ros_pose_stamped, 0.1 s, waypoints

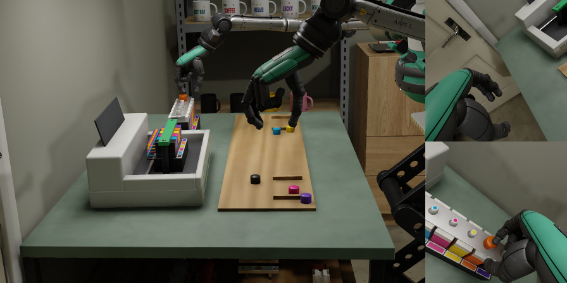R 687 -324 143, 0 2 -100, 100 4 0, 15, tips 15 25 124, 16 66 125, 6 43 73, -10 40 64, -22 39 58. L 430 430 247, 0 0 -100, -100 0 0, 43, tips 15 -18 125, 24 -76 125, 6 -76 125, -10 -40 66, -21 -39 59. Base. Camera 433 1466 528, 10 -95 -29, -99 -9 -4
right_pose: {position: {x: 0.6868, y: -0.3240, z: 0.1434}, orientation: {x: -0.691, y: -0.723, z: -0.006, w: 0.007}}
right_gripper: {position: 0.0145}
right_thumb: {thumb_x: 0.0149, thumb_y: 0.0253, thumb_z: 0.1243}
right_index: {index_x: 0.0157, index_y: 0.0664, index_z: 0.1250}
right_middle: {middle_x: 0.0065, middle_y: 0.0433, middle_z: 0.0729}
right_ring: {ring_x: -0.0099, ring_y: 0.0402, ring_z: 0.0643}
right_little: {little_x: -0.0215, little_y: 0.0387, little_z: 0.0581}
left_pose: {position: {x: 0.4298, y: 0.4299, z: 0.2471}, orientation: {x: 0.708, y: -0.707, z: -0.001, w: 0.001}}
left_gripper: {position: 0.0428}
left_thumb: {thumb_x: 0.0148, thumb_y: -0.0178, thumb_z: 0.1246}
left_index: {index_x: 0.0239, index_y: -0.0756, index_z: 0.1255}
left_middle: {middle_x: 0.0061, middle_y: -0.0756, middle_z: 0.1251}
left_ring: {ring_x: -0.0101, ring_y: -0.0403, ring_z: 0.0659}
left_little: {little_x: -0.0215, little_y: -0.0387, little_z: 0.0592}
base: {forward: 0.0000, left: 0.0000, turn_left: 0.000}

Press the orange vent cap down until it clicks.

right_pose: {position: {x: 0.6859, y: -0.3243, z: 0.1238}, orientation: {x: -0.691, y: -0.723, z: -0.004, w: 0.007}}
right_gripper: {position: 0.0156}
right_thumb: {thumb_x: 0.0151, thumb_y: 0.0249, thumb_z: 0.1243}
right_index: {index_x: 0.0146, index_y: 0.0692, index_z: 0.1258}
right_middle: {middle_x: 0.0057, middle_y: 0.0435, middle_z: 0.0740}
right_ring: {ring_x: -0.0099, ring_y: 0.0399, ring_z: 0.0656}
right_little: {little_x: -0.0213, little_y: 0.0390, little_z: 0.0583}
left_pose: {position: {x: 0.4308, y: 0.4298, z: 0.2479}, orientation: {x: 0.708, y: -0.706, z: 0.000, w: 0.001}}
left_gripper: {position: 0.0426}
left_thumb: {thumb_x: 0.0149, thumb_y: -0.0180, thumb_z: 0.1246}
left_index: {index_x: 0.0233, index_y: -0.0752, index_z: 0.1252}
left_middle: {middle_x: 0.0060, middle_y: -0.0763, middle_z: 0.1253}
left_ring: {ring_x: -0.0101, ring_y: -0.0402, ring_z: 0.0659}
left_little: {little_x: -0.0212, little_y: -0.0387, little_z: 0.0593}
base: {forward: 0.0007, left: 0.0002, turn_left: -0.001}
